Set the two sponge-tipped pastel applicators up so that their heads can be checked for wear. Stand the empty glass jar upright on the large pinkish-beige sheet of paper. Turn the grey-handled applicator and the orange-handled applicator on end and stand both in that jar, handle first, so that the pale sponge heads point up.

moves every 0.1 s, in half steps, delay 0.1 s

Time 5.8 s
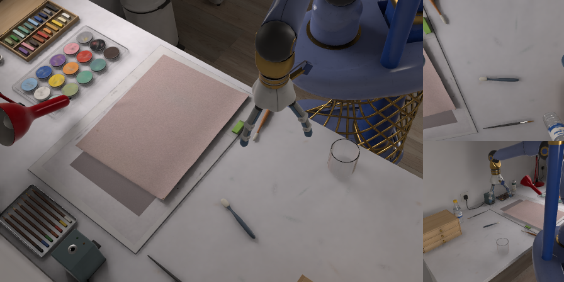C556 R513729409500600500512500401142t500418647i571541647m429541647e546654483

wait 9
R504502501
R517516504500504500500t500506500i495497500m505497500
R535532509500508502500t500512500i490494500m510494500
R554550514500510502500t500511500i490494500m510494500
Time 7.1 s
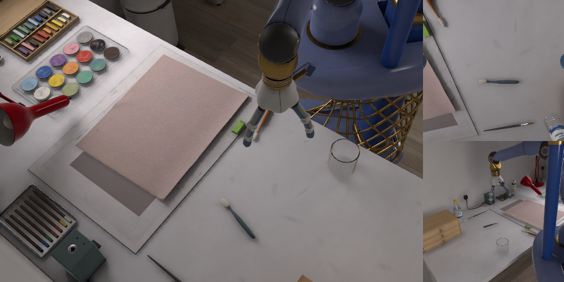C556 R517733410500600500509500400135t500424647i565538647m434538647e548653484

R566564517500514500500t500509499i491495499m509495499
R572568518500516500500t500506500i491495500m509495500
R574568519498514500500t500505500i491495500m509495500
R574568519499514498500t500506500i496498500m504498500
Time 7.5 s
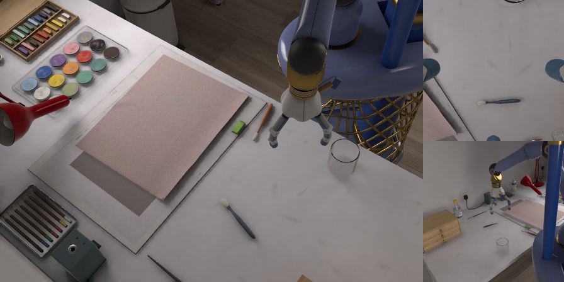C556 R532748414499600500498500400111t500434647i554531647m446531647e553652486

R574568519500514498500t500507500i496498500m504498500
R574570519500516500500t500499500i495497500m505497500
R576570519500516500500t500511501i479488499m521488499
R574568519499514498500t500501500i500499500m501500500
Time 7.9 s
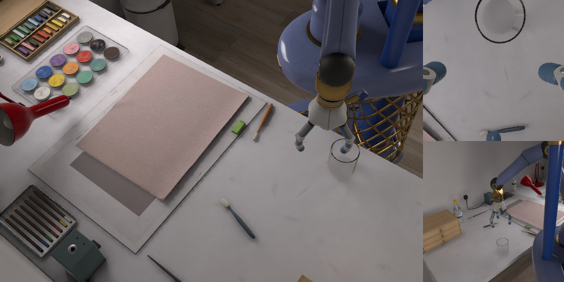C556 R549764418499600500486500401095t500439647i546527647m454527647e557652483

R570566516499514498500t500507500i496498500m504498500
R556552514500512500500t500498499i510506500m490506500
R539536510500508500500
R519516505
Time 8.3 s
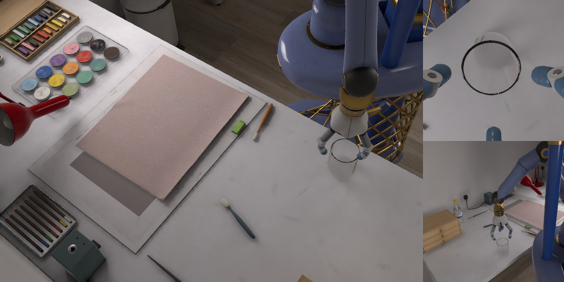C556 R561775421499600500477500403095t500443647i548528647m453528647e561654478

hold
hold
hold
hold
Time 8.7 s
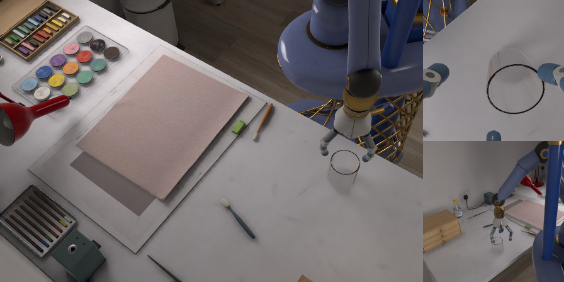C556 R562776421500600500477500403099t500442646i550529647m450529647e561654478

hold
hold
R497500487
R495498470
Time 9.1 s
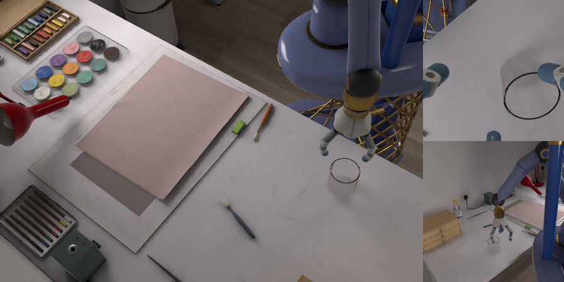C556 R562776420500600500477500403100t500442646i550529647m450529647e561655477

R493498453
R493498445
R494498451
R496498468
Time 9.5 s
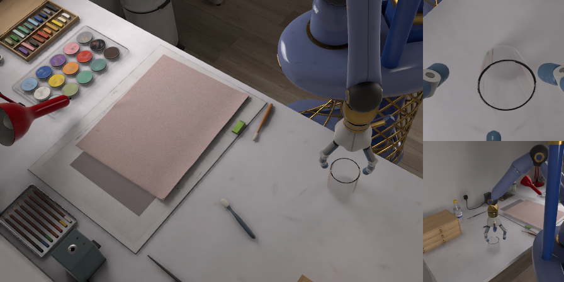C556 R560775410500600501477501403100t500442646i550529647m450529647e559659471

R498498485
hold
hold
hold
R500514500t500503500i499499500m501499500
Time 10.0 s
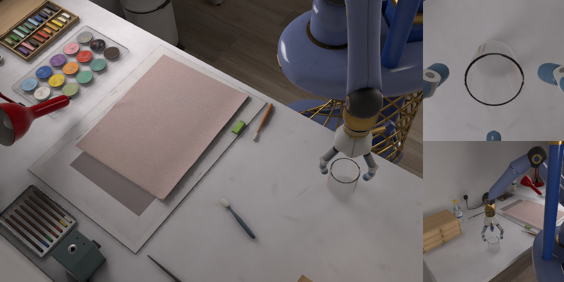C556 R560775408500600500477500403100t500442646i550529647m450529647e559660470

R500528498t500508500i492495500m508495500
R500540498t500502500i499499500m501499500
R500546500t500505500i494497500m506497500
R500548502t500498500i502501500m498501500
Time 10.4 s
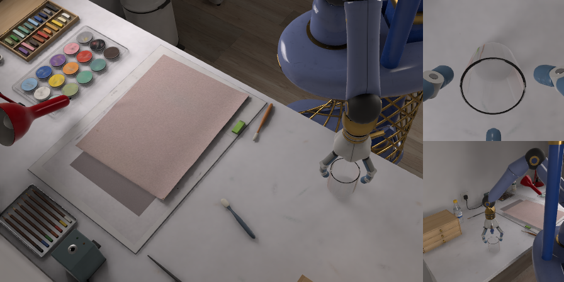C556 R560782407500600500477500403090t500447647i546527647m454527647e559663465

R498544500t500498500e506520477
R500534500
R502522500
R500510502
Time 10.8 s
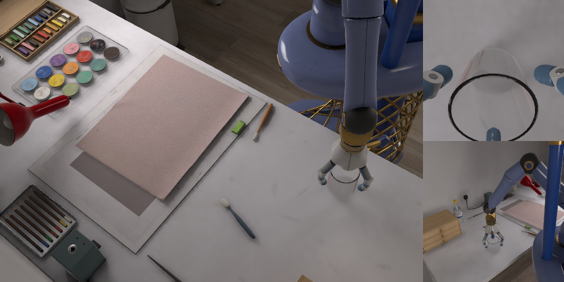C556 R560791407500600500477500403093t500445647i547527647m453527647e560667461

hold
R500500500
hold
Rt500503500i498499500m502499500
Rt500509500i493496500m507496500
Rt500512498i490494498m510494498
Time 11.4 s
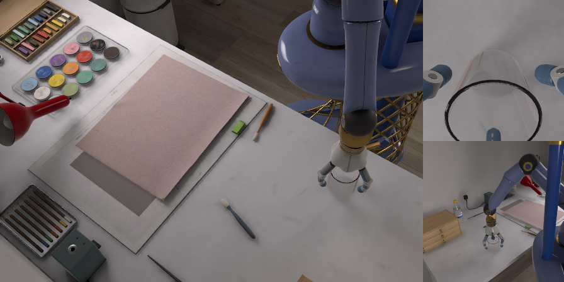C556 R560792407500600500477500403091t500447647i547527647m453527647e560667461

Rt500512495i490494496m510494496
Rt500511491i490494491m510494491
Rt500505499i496498501m504498501
Rt500509502i486492500m514492500
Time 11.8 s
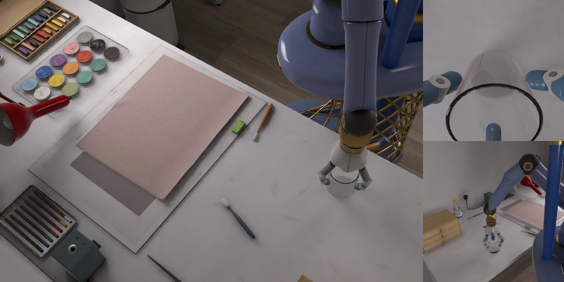C556 R560792407500600500477500403071t500458641i538522642m462522642e560667461

Rt500517501i476486497m524486497
Rt500519497i473484492m527484492
Rt500520496
Ri474486492
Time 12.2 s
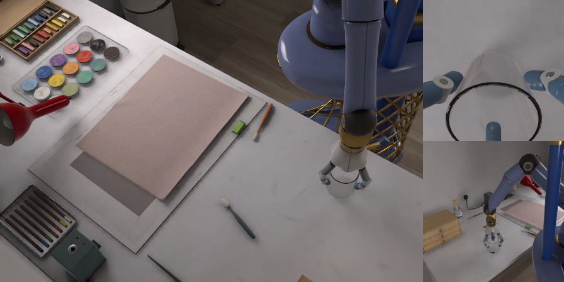C556 R560792407500600500477500403068t500458646i537521646m463521646e560667461

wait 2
R500490500
R498480501
R492466506500502500500
R487454511
R484450515
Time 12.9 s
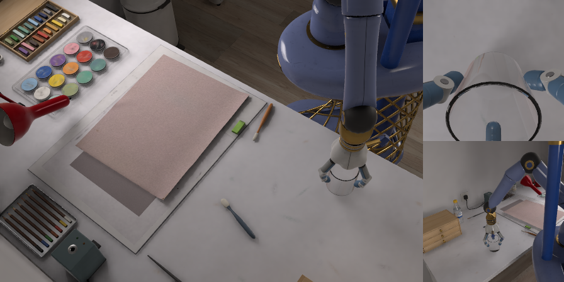C556 R559786408500600500476500403069t500458646i537521646m463521646e559663465

R482458514500502500500
R488474507
hold
hold
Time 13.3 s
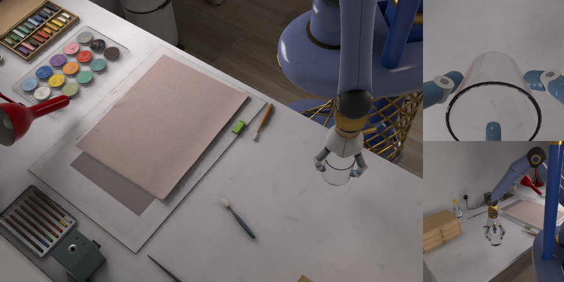C556 R556779410500600500475500403068t500458646i537521646m463521646e558660470

hold
R475498518
R449498539500502500500
R429498554500504500500
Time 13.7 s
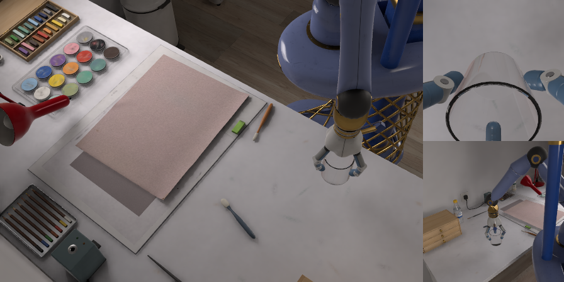C556 R552779413500600500475500403068t500458646i537521646m463521646e556659472

R421498559500504500500
R418500562500504500500
R416500563
R418498562502504500500
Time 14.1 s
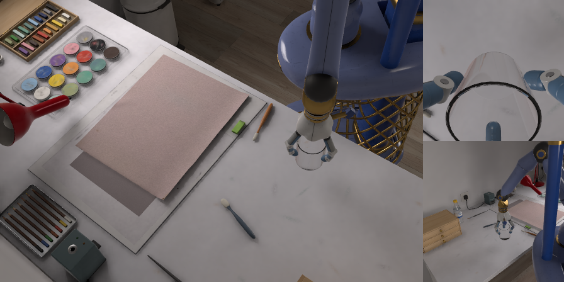C556 R535779426500600499473499404068t500458646i537521646m463521646e549655480

R418498562502504500500
R418498562501504502500
R418498562501504502500
R418498562500504500500
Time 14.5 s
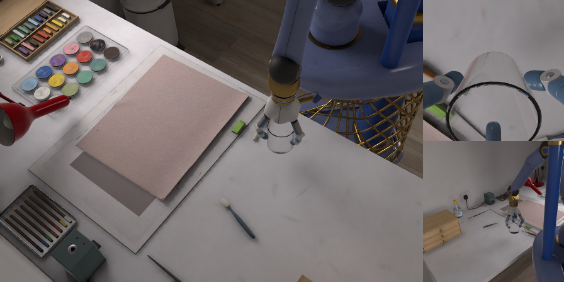C556 R517779440500600500470500405068t500458646i537521646m463521646e543654486

R418498562500504500500
R418498564502504500500
R418500562502504500500
R416500561501504502500
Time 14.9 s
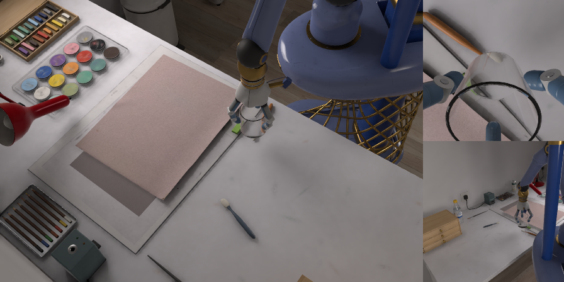C556 R499779454501600500467500406068t500458646i537521646m463521646e535654492

R418498562501504502500
R418498562500506502500
R418498562
R418498564502504500500
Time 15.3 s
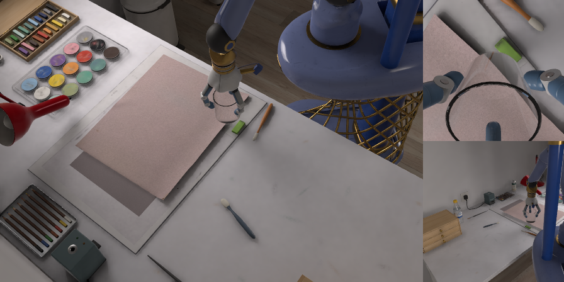C556 R481779467500600499464499407068t500458646i537521646m463521646e527657497

R420498562502504500500
R421502559500504500500
R426510556500504502500
R441526545
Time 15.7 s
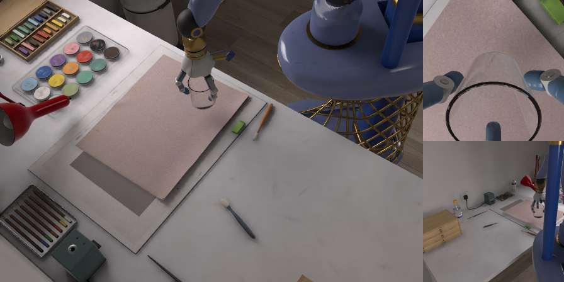C556 R463780480501600500461500408068t500458646i537521646m463521646e517661502

R456540534
R470542521
R485534511e478522490
R495522505
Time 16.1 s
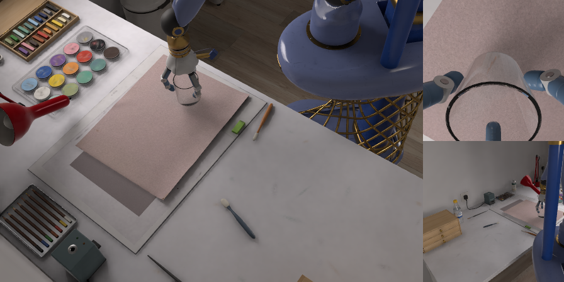C556 R455788487500600500461500408068t500458646i537521646m463521646e509668502

R498512500
R500506500
hold
hold
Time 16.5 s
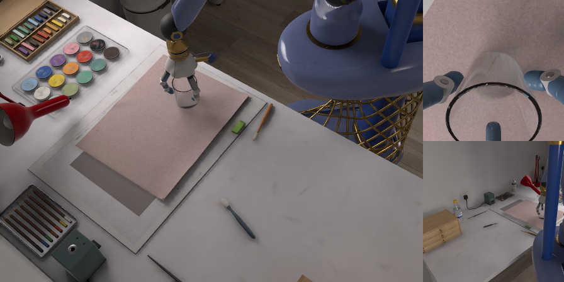C556 R454791487500600500461500408069t500458646i537521646m463521646e509669502

R502504500t500510498i486493497m514492497
Rt500499500i500500501m500500501
Rt500499501i501500501m499500501
Rt500498501i501500501m499501501
Rt500498500i501501500m499501500
Rt500498500i502501500m498501500
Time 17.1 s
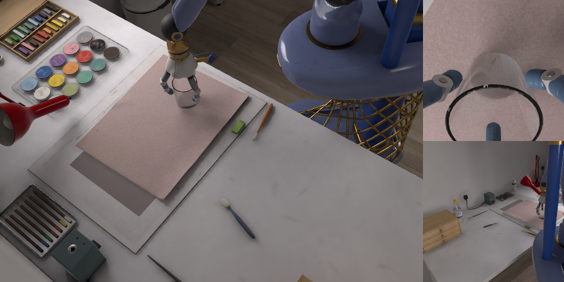C556 R454791487500600500461500408074t500456647i539522647m461523647e509669502

Rt500492500i508505500m493504500
Rt500487500i512507500m488507500
Rt500482500i515509500m485509500
hold
